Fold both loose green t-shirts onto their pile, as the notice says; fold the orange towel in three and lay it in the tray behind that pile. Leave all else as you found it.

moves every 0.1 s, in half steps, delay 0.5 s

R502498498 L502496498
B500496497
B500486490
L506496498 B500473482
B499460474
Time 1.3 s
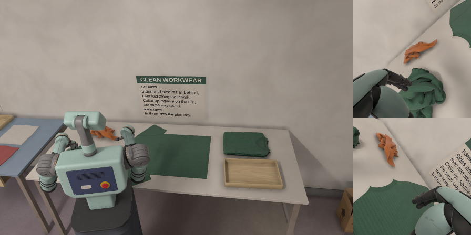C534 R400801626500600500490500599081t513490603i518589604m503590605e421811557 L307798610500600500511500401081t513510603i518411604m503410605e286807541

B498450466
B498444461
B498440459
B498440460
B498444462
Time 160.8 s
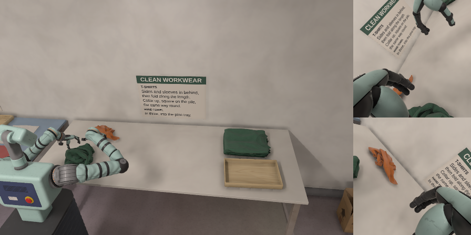C534 R348797627501600509514491599066t513500604i517578606m504579605e399784554 L298797625505600507438509422067t512501604i518421606m503421605e224797595

B501517499
B500509499
hold
hold
hold
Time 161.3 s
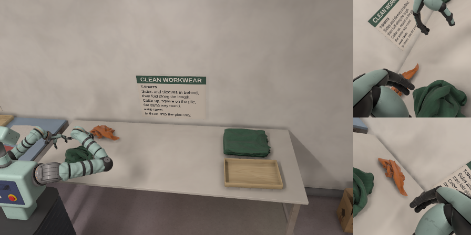C534 R324797631502600509514491599066t513500604i517578606m504579605e373784559 L274797629506600507438509422067t512501604i518421606m503421605e197797600

hold
hold
hold
hold
hold
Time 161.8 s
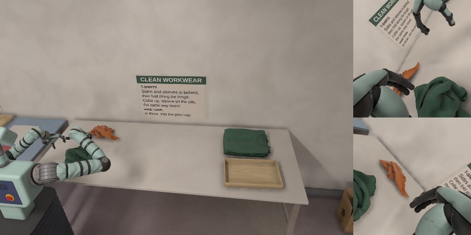C534 R323797631501600509514491599066t513500604i517578606m504579605e370784559 L273797629505600507438509422067t512501604i518421606m503421605e195797601

R502498496t500501500i500501500 L500500496500502500500
R513498487500492500500t500506500i500497500m500495500 L500522494502512502500t501495500i500504500m500505500
R527498477500484500500 L501544490502524504500
R534500472500482500500t500504500m500495500 L503554486502530504500i500504500m500505500
R534502470500484500500i500497500 L505556488502530504500t500496500m500501500
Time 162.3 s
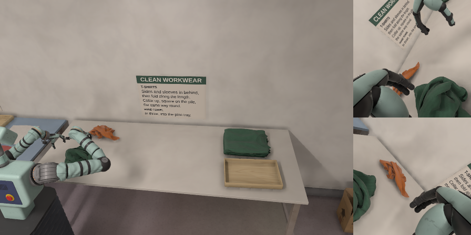C534 R323797631501600509514491599066t513500604i517578606m504579605e371784559 L273797629505600507438509422067t512501604i518421606m503421605e195797601

R536502472500484500500t500506500 L503556488502528504500t500485500i500510500m500505500
R535502474500482500500t500501500i501500500 L503556488502528504500t500497500i500501500m500501500
R534502472500482498500i500499500 L503554488502530504500t500502500
R534502472500484498500t500498500e513506455 L503556488502530504500
R534500472500484500500e508508456 L503556488502530504500
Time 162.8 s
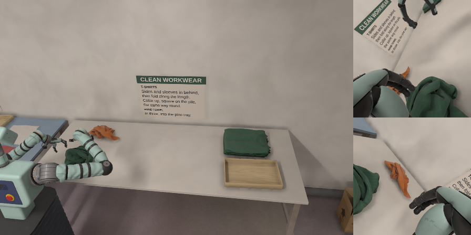C534 R330798626500600509502491600057t513505604i517575606m504574606e376785548 L274809627503600508423507437057t513496604i518425605m503426605e192804597

R533502474498482500500 L503556490502528504500
R533504476498476500500t500499500 L504554498504528504500
R533504476500472500500 L504556506504528504500
R533504478500470500500 L503558510504528502500
R531504478500470500500 L503558510504526502500e511510491
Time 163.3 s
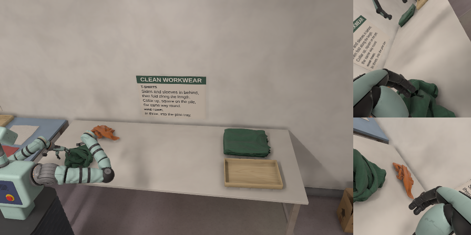C534 R341799619499600509486491599054t513506604i517573606m504573606e381786534 L276825625501600509408504461054t513494605i518427606m503427605e188809592

R531504478500470498500 L503556510504526504500e516510493
R531504480500472498500 L503552510504524504500e516504497
R519502487500484500500 L502532504502516500500
L498508500502506500500
hold
